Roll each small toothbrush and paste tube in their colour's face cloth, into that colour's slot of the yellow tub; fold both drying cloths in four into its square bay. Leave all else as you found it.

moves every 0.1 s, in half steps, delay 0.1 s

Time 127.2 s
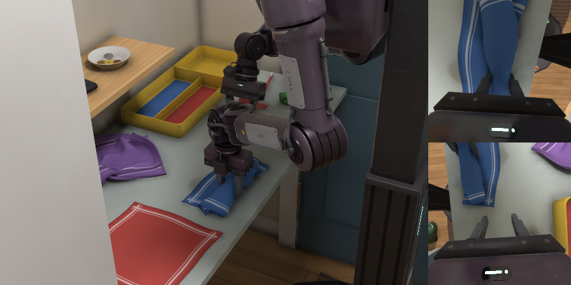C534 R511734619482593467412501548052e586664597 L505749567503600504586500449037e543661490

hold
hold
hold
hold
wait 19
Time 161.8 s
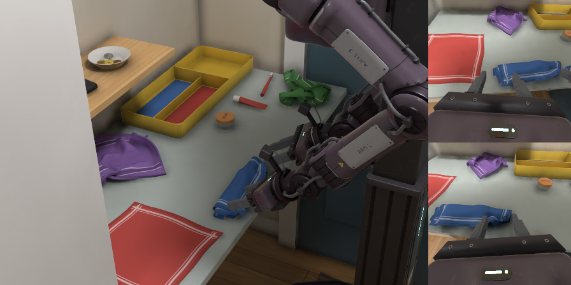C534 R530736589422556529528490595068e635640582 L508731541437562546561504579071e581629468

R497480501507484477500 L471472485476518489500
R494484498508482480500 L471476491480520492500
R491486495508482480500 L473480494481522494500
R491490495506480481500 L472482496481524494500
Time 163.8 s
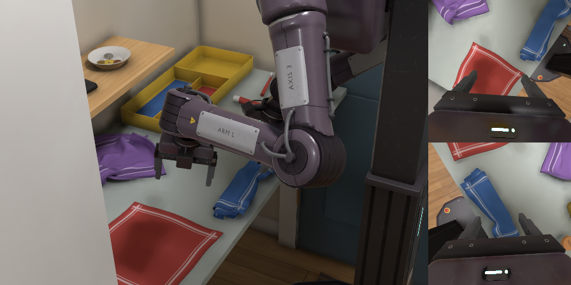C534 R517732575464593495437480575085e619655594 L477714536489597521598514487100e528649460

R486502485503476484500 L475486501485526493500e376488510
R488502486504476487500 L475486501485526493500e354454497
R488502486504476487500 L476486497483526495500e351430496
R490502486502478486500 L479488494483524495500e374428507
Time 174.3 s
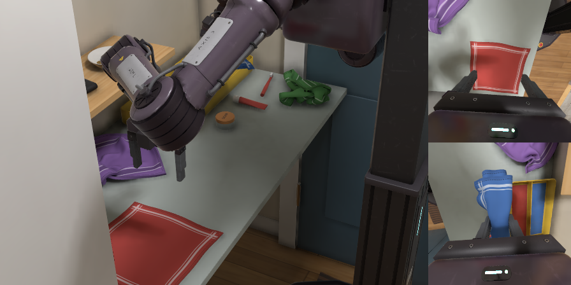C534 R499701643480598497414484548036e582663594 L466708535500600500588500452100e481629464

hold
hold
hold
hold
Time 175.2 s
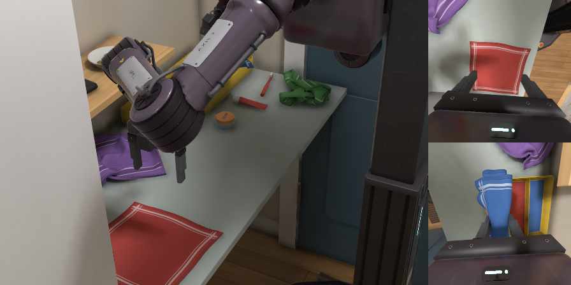C534 R499704645480598498414483548036e582667594 L466711535500600500588500452100e481632464

R502548501e498540499 L502548501e501546503
R503544499e498540499 L504542501e499542502
R503538499e497540501 L504538501e499540502
R502536501e497540503 L502536501e499540502
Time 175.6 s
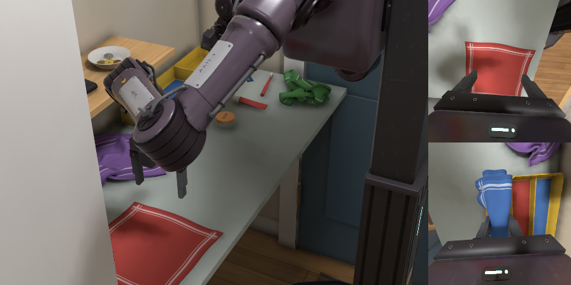C534 R499714645480598498414483548036e582676594 L466722535500600500588500452100e482642464

R504536501e497540503 L502538501e499542502
R502534501e497540503 L502534501e497540501
R502526501e496540505 L502524501e496538501
Re496524505 L502510501
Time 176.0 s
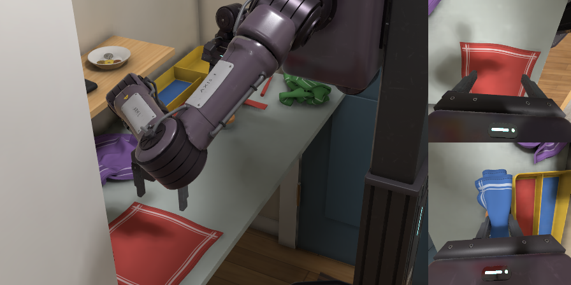C534 R499722645480598498414483548036e582685594 L466730535500600500588500452100e481650464

hold
hold
hold
hold
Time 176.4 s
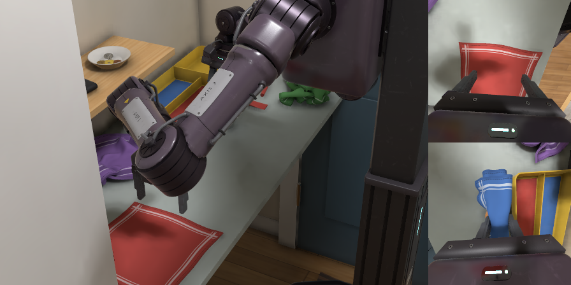C534 R499723645480598498414483548036e582686594 L466730535500600500588500452100e481651464

hold
hold
R499500504499500502500
R483500516501500504500
R465500531503500505500
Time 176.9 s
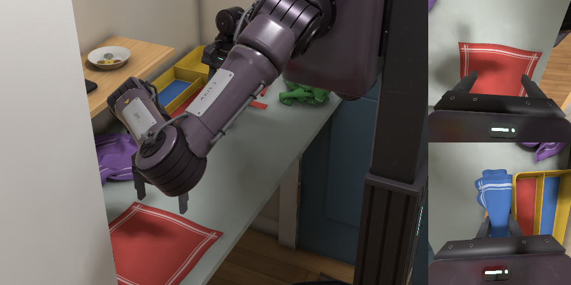C534 R497723646478598498414482548036e580686594 L466730535500600500588500452100e481651464

R446502546505500506500
R432502557506500508500
R429502560505500510500
R429500560505500510500
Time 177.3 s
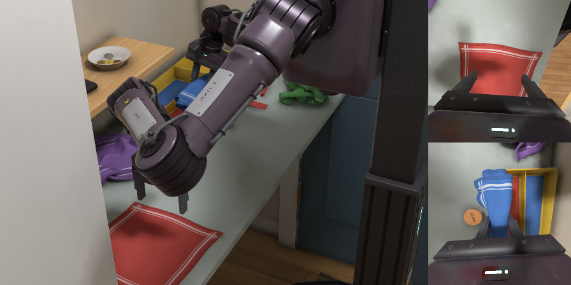C534 R482724658473596501415476547036e568685602 L466731535500600500588500452100e481651464

R430500558505502510500
R429500560507502513500
R429502560507500511500
R430506558505500510500e439468542
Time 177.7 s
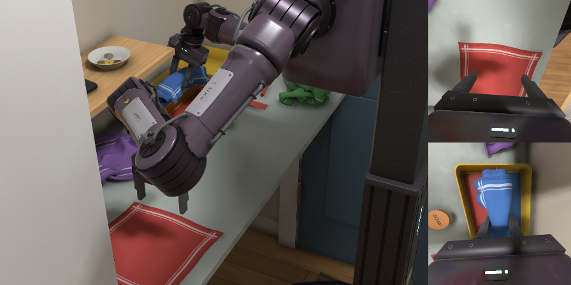C534 R466725670466594505417468546036e555680611 L466731535500600500588500452100e481651464

R440518551504500508500e445466537
R451530535503500505500
R468532524
R483528516
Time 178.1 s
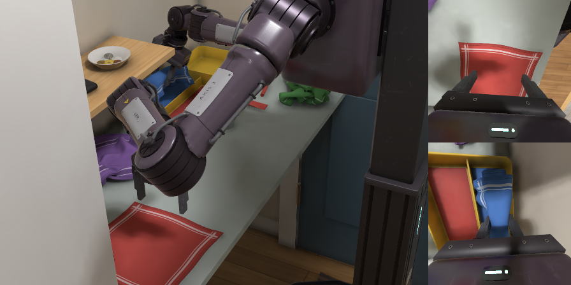C534 R454730679463593506418465546036e545674618 L466731535500600500588500452100e481651464

R495516509
hold
hold
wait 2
R501508498
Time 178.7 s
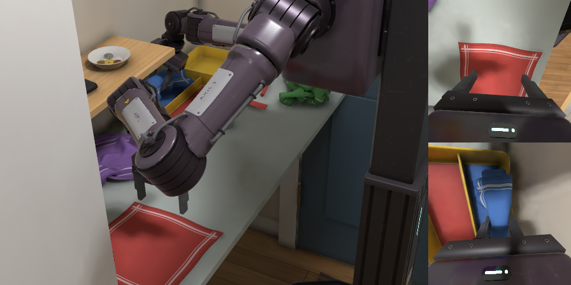C534 R453733680463593506419464546036e544673619 L466731535500600500588500452100e481651464

R500518500
R499524502
R499528502
R499530502
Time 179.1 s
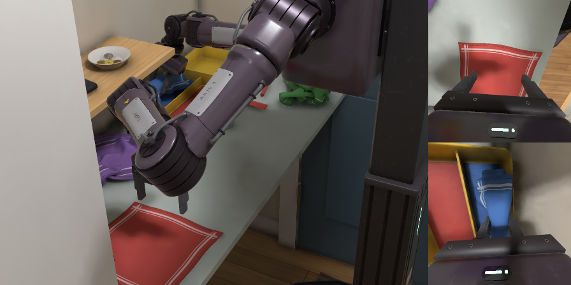C534 R452737680463593506418464546036e543672621 L466731535500600500588500452100e481651464

R502530501
R506528500
R509524499
R507518498
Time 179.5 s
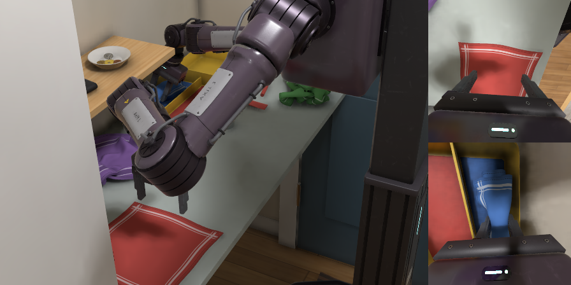C534 R452744680463593506418464546036e543671623 L466731535500600500588500452100e481651464

R507512498
hold
R505504497
hold
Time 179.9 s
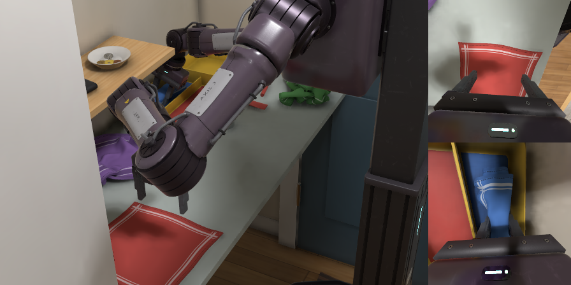C534 R453746680463592506419464546036e543671623 L466731535500600500588500452100e481651464

hold
hold
R503502497500500500516
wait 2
R504502499
hold
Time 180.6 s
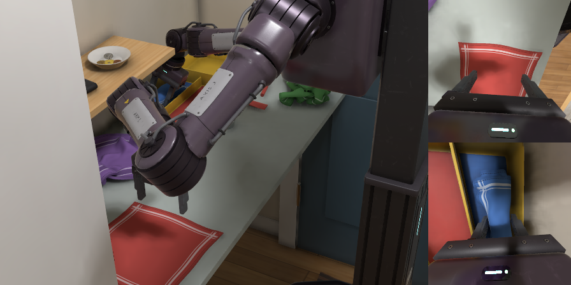C534 R452746680462592507419463545052e543671623 L466731535500600500588500452100e481651464

hold
hold
hold
R514494496
R521480494
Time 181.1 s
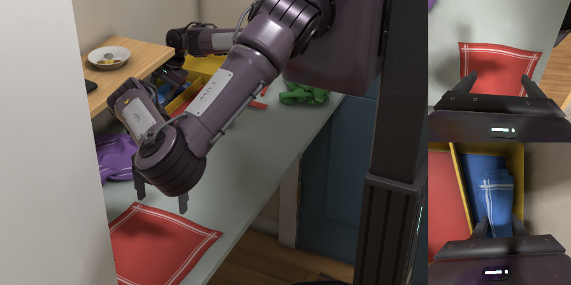C534 R453746680462592506419464546052e544672622 L466731535500600500588500452100e481651464

R520460496
R523450494
R527452494499500497500
R533456495498500493500
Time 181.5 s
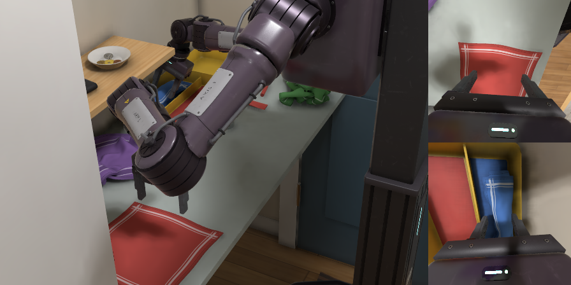C534 R458736679463593506419464546052e548676617 L466731535500600500588500452100e481651464

R541462496497500489500
R547468496496500486500
R547474496494502486500
R541476496495502488500
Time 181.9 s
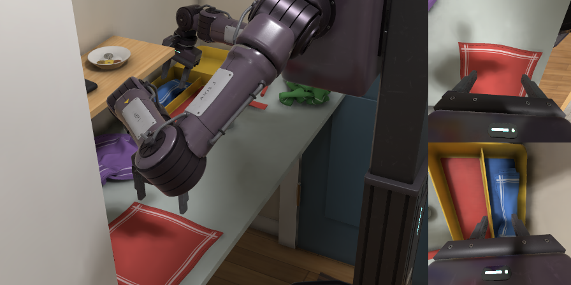C534 R467729678472596504416474547052e552678617 L466731535500600500588500452100e481651464

R534482498497500491500
R523486499498500493500
R513492500
hold
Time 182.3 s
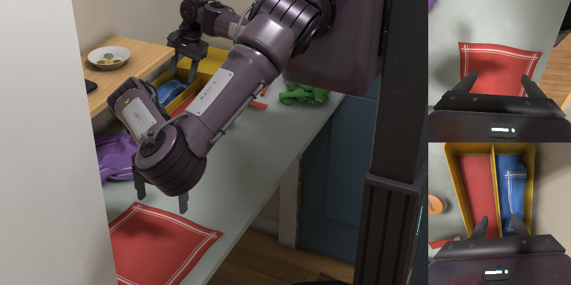C534 R472726678477597503415479548052e554679617 L466731535500600500588500452100e481651464

R503500499
hold
R504498499498502499503 L502500501500500500510
R515500500498508499500 L504502501
R525500499499516497500 L507506504e494498506
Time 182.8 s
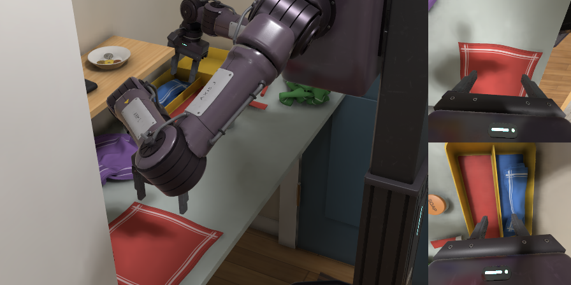C534 R474726677478597502416479550052e555679617 L466731535500600500588500452100e481651464

R536500499497526497500 L508508509e491498510
R544500499495532496500 L507510511e490500512
R548502500495534496500 L508512509e492502512
R546500500495534496500 L508512509e493502510
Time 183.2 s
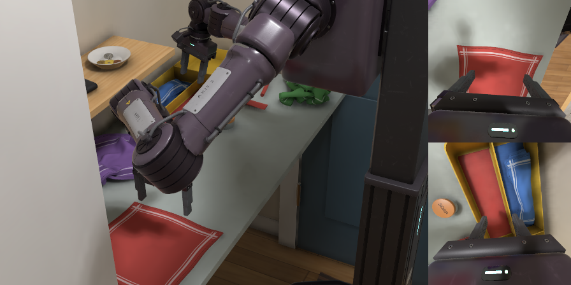C534 R482726677481598504429483568055e560682615 L468734537500600500588500452110e480650466

R547500498495534494500 L507512511e492502512
R547502498495534494500 L508514509e494504513
R547502498495534496500 L508512509e494502513
R546502500495534496500 L507512511e492502512
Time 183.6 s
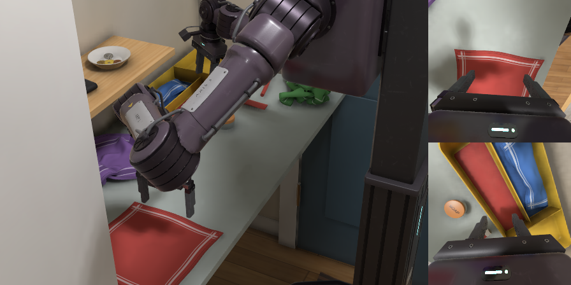C534 R492727677485599505449488585055e567684614 L469737539500600500588500452110e478651468

R544502499495534494500 L507512511e491502514
R545504497495534494500 L508512509e494504513
R542504498495534496500 L508512509e496506511
R540506498495534496500 L508514509
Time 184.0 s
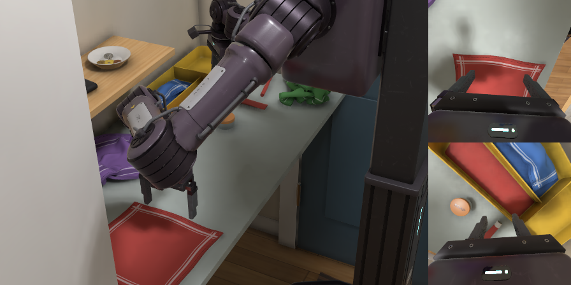C534 R502728677490599505473493596055e573685614 L470740541500600500588500452110e477651470

R539508502495534496500 L508514509
R539510502495534496500 L508514507
R537510501497534497500 L506514506
R534512500497534495500 L505514506
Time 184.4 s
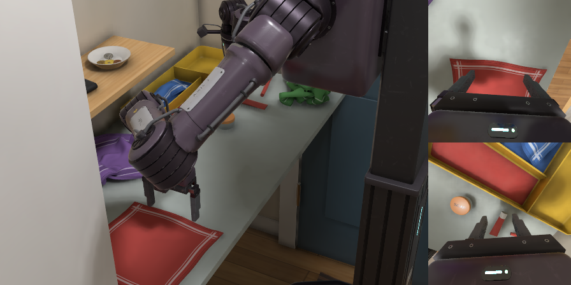C534 R510730677494600504499496600055e577686614 L471743543500600500588500452110e477653472

R531512501497534497500 L503516503
R533514502497534497500 L503516503
R533514502497534497500e507498511 L503516503
R531514501497534497500 L503516499
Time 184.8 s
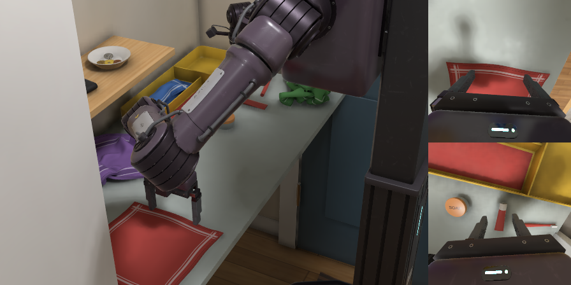C534 R517733677497600502526499597055e580686615 L472747544500600500587500452110e478655473

R529512503497532497500 L501516498
R527510502497528497500 L502514501
R520508502497522497500 L502510501
R515506500498516499500 L502506501
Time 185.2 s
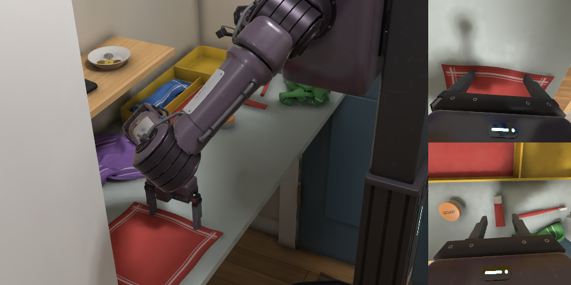C534 R522736678500600500546500589055e582686616 L472750544500600500588500452110e479656473

hold
R503500499
hold
hold
R499508497500496500500 L512504510
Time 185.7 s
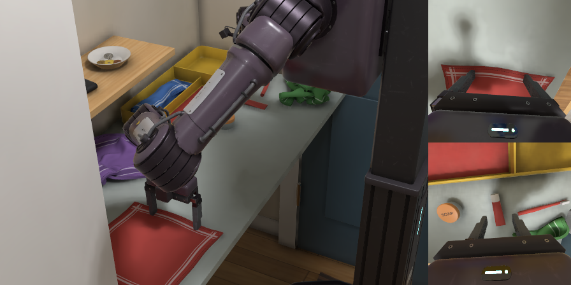C534 R523736678499600500549500587055e582686615 L472750544500600500588500452110e479656473

R497518497500494500500 L523504522
R494524498500492500500 L532504533
R494528498500490500500 L540504540
R496532499500492500500 L541504542
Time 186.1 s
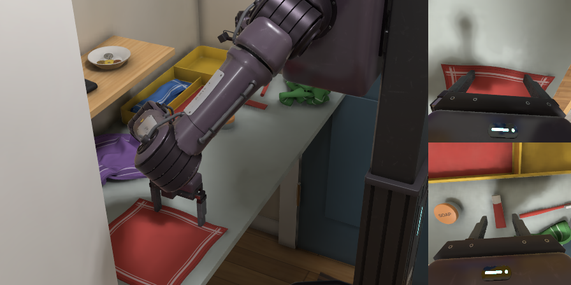C534 R522740678500600500544500590055e579686613 L476750549500600500588500452110e479660478

R498532499 L541504544
R500528500 L541504544
R501526498 L539504543
R501520498 L536504547
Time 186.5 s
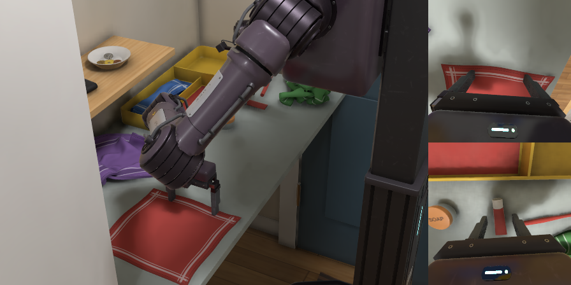C534 R521747677500600500542501591055e575686610 L484750559500600500587500452110e480665487

R501514498 L535504549
L533504548
L531504547
L531504549
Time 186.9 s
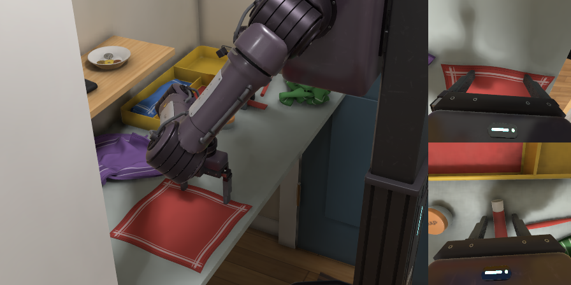C534 R521750677500600500542501591055e574686609 L491750569500600500588500452110e482669498

L531504549
L531504549
L531504549
L531504549
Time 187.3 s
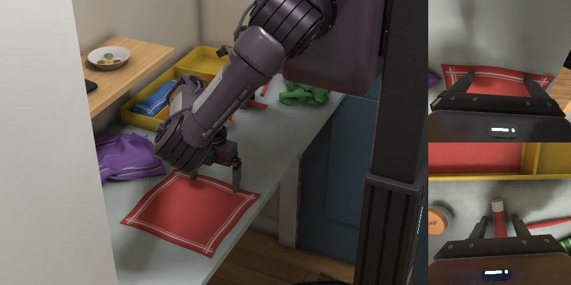C534 R521750677500600500542501591055e574686609 L497750580500600500588500452110e484671509

L531504549
L531504547
L531504547
L530504547
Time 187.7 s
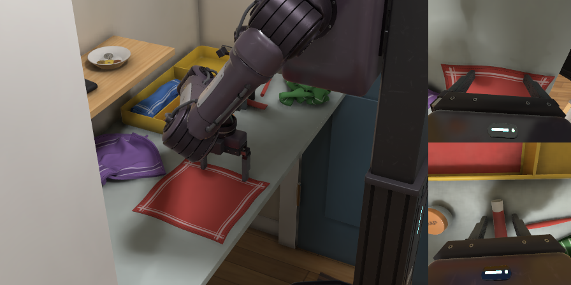C534 R521750677500600500542501591055e574686609 L503750591500600500588500452110e488672521

L530504547
L528504544
L524504539
L518504529500502500500
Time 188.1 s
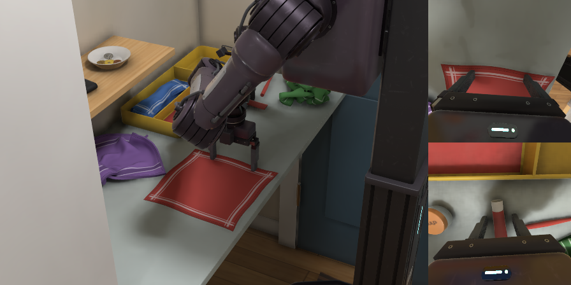C534 R521750677500600500542501591055e574686609 L509750602500600500588500452110e492671531

L515504519
L510504509
hold
hold
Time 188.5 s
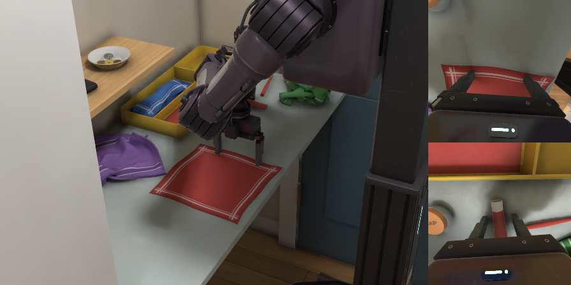C534 R521750677500600500542501591055e574686609 L512750606500600500587500451110e493671534

hold
hold
hold
R499498497
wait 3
R503498499500500500496
hold
R501498498
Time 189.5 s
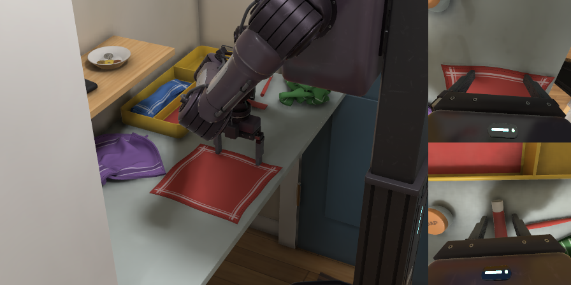C534 R521750677500600499542501591055e574686609 L512750606500600500587500451110e493671534

hold
hold
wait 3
R501498498500500500496
hold
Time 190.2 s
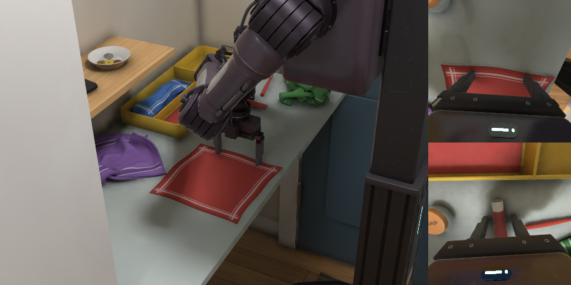C534 R521750677500600499542501591048e574686609 L512750606500600500587500451110e493671534

R501498498500500500496
hold
R501500498502500501496
hold
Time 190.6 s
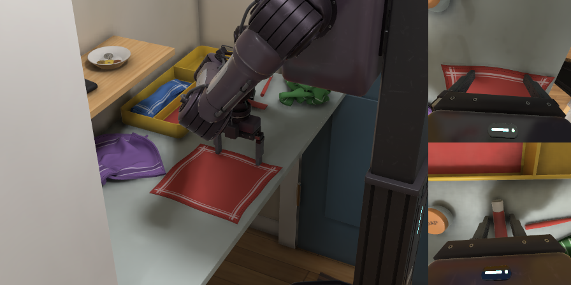C534 R521750677500600499542501591040e574686609 L512750606500600500587500451110e493671534

R501498498500498500496
hold
R501498498500500500496
hold
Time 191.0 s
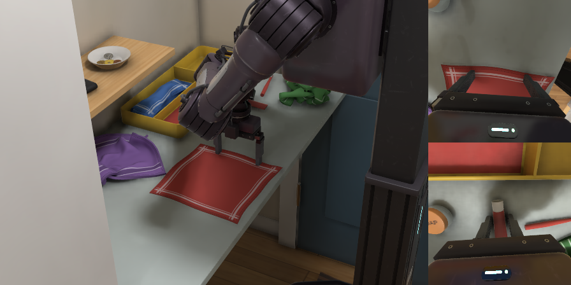C534 R521750677499600500541501591032e575686609 L512750606500600500587500451110e493671534

R501498498500500500496
hold
R501498498500500500496
hold
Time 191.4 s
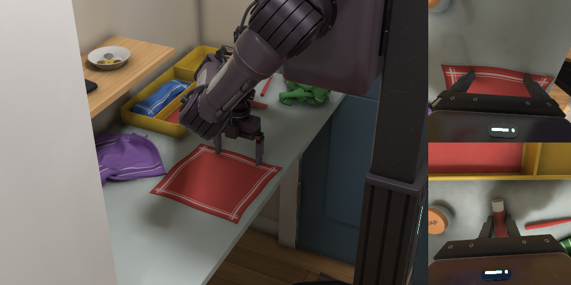C534 R521750677499600500541501591028e575686609 L512750606500600500587500451110e493671534

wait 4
R501494498 L501500498
R501484498e497484503 L501488498e497482503
R501468498e495466503 L501470498e497464503
R501454498e497458503 L501454498e497456501
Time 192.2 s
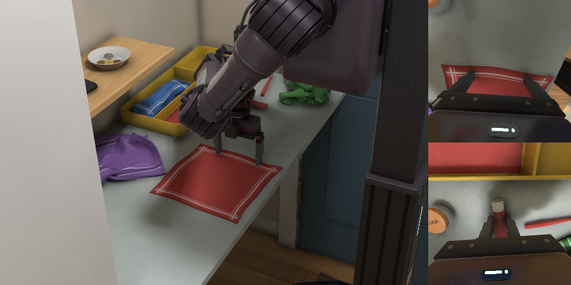C534 R521748677500600499541501591027e575682609 L511748606500600500587500451110e493667534

R501448496e503458505 L501450496e497458501
R503450497e500460506 L501452496e499458502
R501456498e496460505 L501456498e499458502
R499460497e497460503 L501460498e499460502
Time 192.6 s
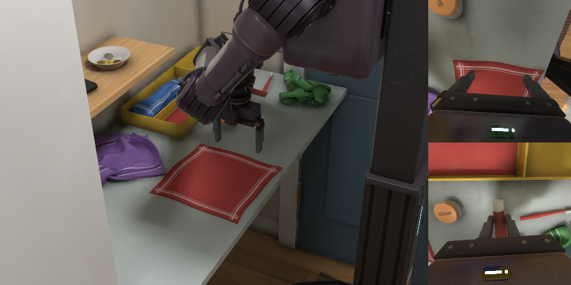C534 R521737677499600500541501591027e575673610 L512738606500600500587500451110e493658534

R501460498e497460503 L501462498e499460502
R501460498e495460503 L501462496e499460502
R501468498e492460500 L501468496e502460501
R501484496e490470497 L501484498e502472501
